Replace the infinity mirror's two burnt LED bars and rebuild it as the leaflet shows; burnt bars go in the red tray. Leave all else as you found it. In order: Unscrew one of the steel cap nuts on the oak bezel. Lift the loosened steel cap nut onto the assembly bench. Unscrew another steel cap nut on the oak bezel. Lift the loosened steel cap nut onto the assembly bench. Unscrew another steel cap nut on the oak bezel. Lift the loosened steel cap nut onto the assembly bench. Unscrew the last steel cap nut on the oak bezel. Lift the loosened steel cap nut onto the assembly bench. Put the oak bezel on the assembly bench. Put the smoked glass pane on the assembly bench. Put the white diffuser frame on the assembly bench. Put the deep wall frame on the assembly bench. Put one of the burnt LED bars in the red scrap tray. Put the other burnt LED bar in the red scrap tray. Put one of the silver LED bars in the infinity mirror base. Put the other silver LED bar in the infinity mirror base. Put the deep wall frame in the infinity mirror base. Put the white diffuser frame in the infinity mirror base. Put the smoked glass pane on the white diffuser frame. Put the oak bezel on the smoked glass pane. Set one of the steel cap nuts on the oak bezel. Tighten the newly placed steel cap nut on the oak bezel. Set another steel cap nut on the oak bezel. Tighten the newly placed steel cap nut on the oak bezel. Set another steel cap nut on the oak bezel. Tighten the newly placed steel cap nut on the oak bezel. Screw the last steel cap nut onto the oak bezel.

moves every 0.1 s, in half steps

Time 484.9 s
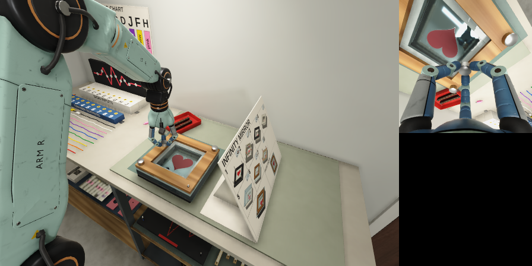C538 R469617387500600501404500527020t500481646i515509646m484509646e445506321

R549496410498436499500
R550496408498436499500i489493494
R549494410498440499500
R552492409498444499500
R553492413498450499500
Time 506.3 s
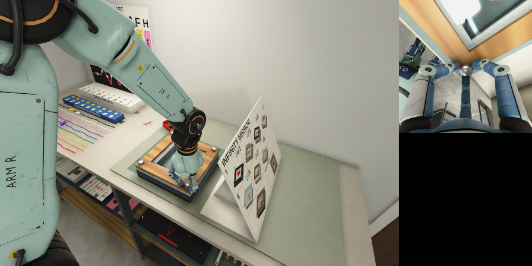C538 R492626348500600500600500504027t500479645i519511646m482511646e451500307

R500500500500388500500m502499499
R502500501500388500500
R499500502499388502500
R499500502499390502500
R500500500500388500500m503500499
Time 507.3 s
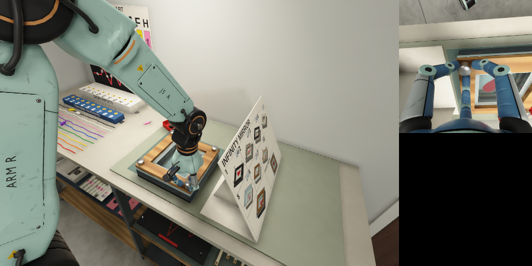C538 R492626348500600500445500584026t500479645i519511646m483511645e451500307

R500500500500390500500
R500500500500388500500
R500500500500388500500
R500500500500386500500m501499500
R500500500499386502500t500501499
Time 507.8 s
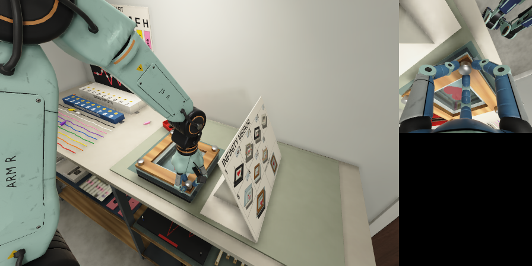C538 R492626348500600500400500494026t500478646i519511646m484511645e451500307

R500500500499396502500m500500501
R500500500500436500500t500501500m499500501
R500500500501478498500
hold
hold
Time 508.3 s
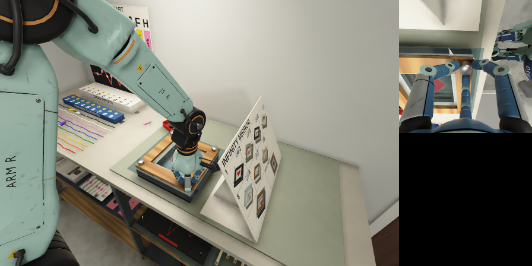C538 R492626348501600500416501446026t500479645i519511646m483511646e451500307

Rt500502501i497499501m502498501
R498500499499502502500
R498500499500504500500t500498501i497499501m503497501
R500500500500514500500i500501500m505497500
R500500500500550500500t500504499i495498498m505497498
R502502501500590500500t500511496i488494494m511493493
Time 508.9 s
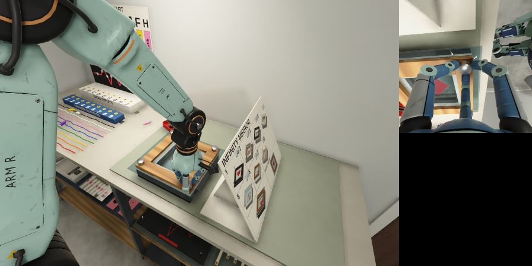C538 R492626348500600500407500462023t500478647i518510647m486509648e451500307

R502502501500608500500t500514494i485491492m514491490
R501500498500612500500t500514494i484491492m515489490
R501500498501614498500t500515493i483489490m517488489
R501500498501614498500
R499500498500612500500
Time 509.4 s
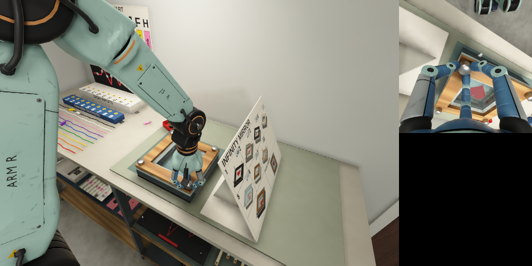C538 R492627348501600501421500561020t500480646i515510646m487509646e451500307

R499500498500610500500
R499500498500612500500
R497498497500612500500
R497500497500614500500
R497500497500612500500
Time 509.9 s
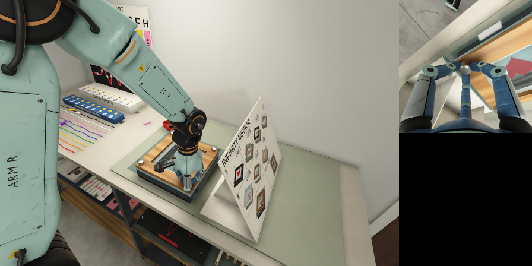C538 R493627348501600500514500599020t500480646i514510646m486509646e451500307

R496498499500610500500
R494500498500612500500
R494500498500614500500
R494498500502612501500
R496500501502612501500
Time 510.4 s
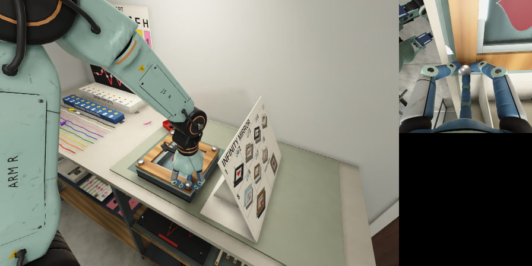C538 R493627348500600500593500537020t500481646i514511646m486510647e451500307

R496500501500612500500i486487491m517486489
R495498503500612500500m518486488
R495500503501610498500
R495500503501612498500i485486490m517486489
R497498503500612500500
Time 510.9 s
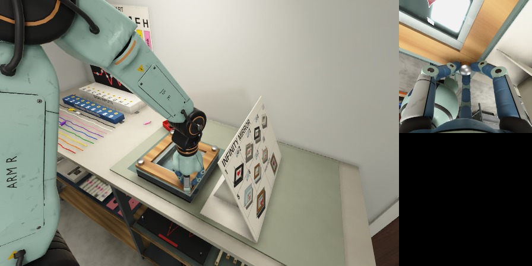C538 R493627347500600500578500438020t500481646i515511646m486510646e451500307

R497500503500612500500m518486488
R497500503501612498500
R499498504501610498500
R499500504501612498500
R499500504501612498500
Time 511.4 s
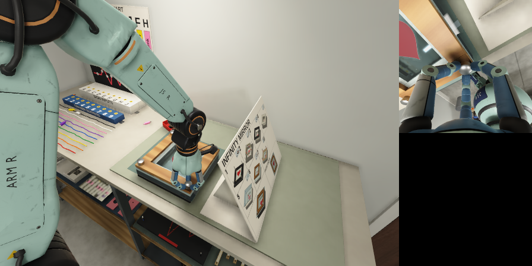C538 R492627347500600500485500401020t500481646i516510646m487509646e451500307

R499498502502606499500
R501498502502566501500t499515493i483488490m516487489
R501500502500522500500
hold
hold
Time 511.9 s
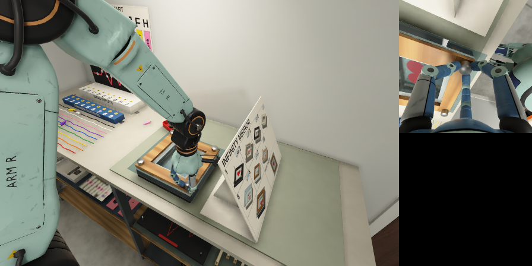C538 R492627348500600500438500421020t500481646i516510646m487509646e451500307

R502498501500496500500t500511495i487490493m512490493
R502498501500486500500t500504499i495497498m504496498
R501500502500448500500t500499500i501501500m499500500
R499500502500408500500t500497500i503501500m498502500
R499500502499390502500
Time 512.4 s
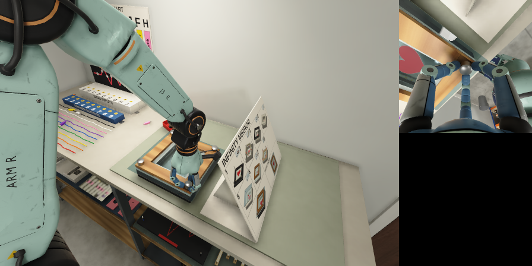C538 R492627348500600500472500404024t500479646i517513647m484510647e451500307

R500500500499390502500
R500500500500390500500t500501500
R500500500500388500500t500501500
R500500500499388502500
R500500500499390502500m500499499
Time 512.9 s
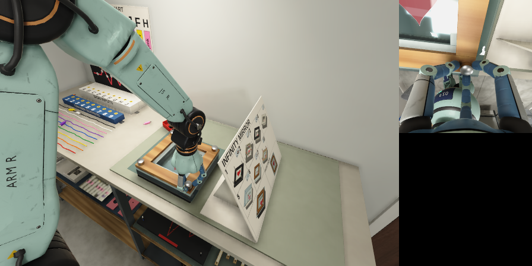C538 R492627348500600500569500428027t500479646i519512646m484512647e451500307

R502500501500388500500
R500500500500386500500
R500500500499388502500m502500499
R500500500499388502500
R500500500499390502500
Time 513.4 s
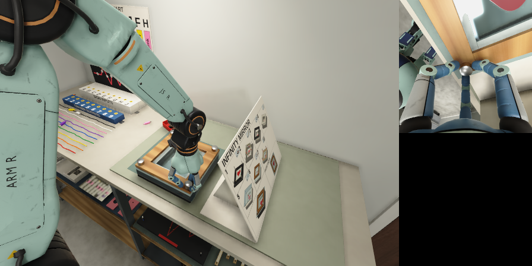C538 R492627348500600500597500524027t500479646i519512646m482511646e451500307

R500500500500388500500m503500499
R499500502500386500500
R499500502499386502500
R500500500499388502500m504499499
R500500500500390500500
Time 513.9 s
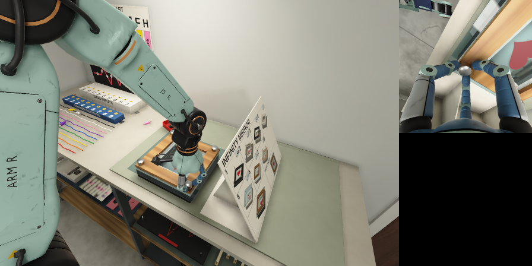C538 R492627348500600500527500596027t500479646i519512646m483512646e451500307

R500500500500388500500
R498500499500388500500
R498500499500388500500
R498500499498386499500
R500500500498388501500
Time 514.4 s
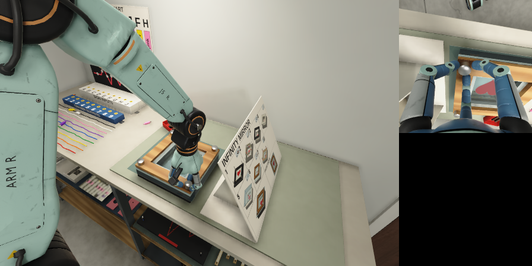C538 R492627348500600500429500571026t500478647i519512646m484511646e451500307

R500500500499388502500
R500500500500388500500
R500500500500388500500t500500499
R500500500500388500500m501499500
R500500500499396502500
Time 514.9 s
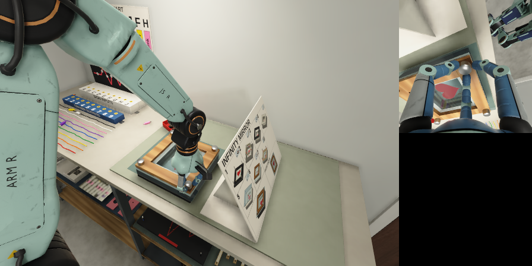C538 R492627348500600500404500473026t500478646i519512646m485511646e451500307

R500500500500434500500m500499500
hold
Rm499500500
hold
Rt500503501i497497500m503497500
Rm503497500
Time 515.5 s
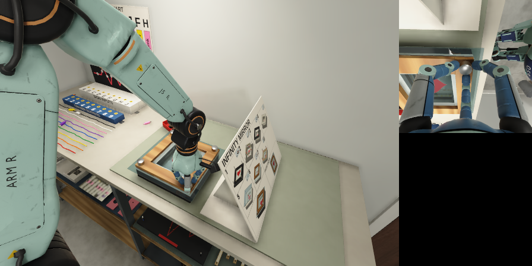C538 R492627348500600500415501447025t500479646i518511646m485510646e451500307

R500500500500502500500t500503500i497497500m500498500
Rt500501499i498498499m502498499
R500500500500502500500t500505497i493496496m506496496
R500500500500504500500t500503498i496498497m505497497
R500500500500512500500t500503499i496498498m504497498
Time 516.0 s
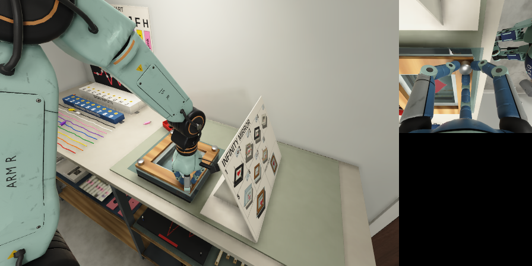C538 R492627348500600500414501449022t500480646i517510646m486509646e451500307

R500500500500548500500
R500500500500588500500
R500500500500606500500
R501500498500608500500t500504498i495498498m504496498
R501500498500610500500t500505498m505496497
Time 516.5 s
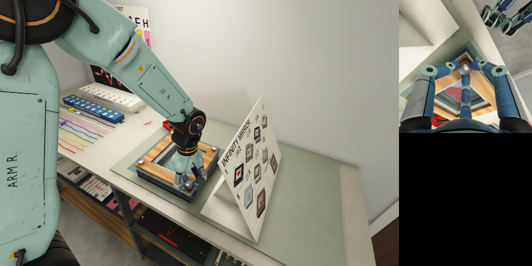C538 R492627348500600500402500521022t500479646i517510646m485509646e451500307

R500500500500612500500i495498498m506496497
R498500499500610500500
R499500498500608500500
R499500498500610500500
R498500499500612500500
